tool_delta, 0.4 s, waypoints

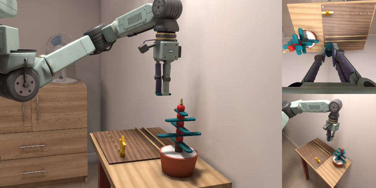R 76 143 872, 0 100 0, -28 0 96, 18. Base. Camera 353, 0 18 98, 100 -3 0

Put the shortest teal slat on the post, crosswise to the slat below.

R501412478501500497492 B500500500
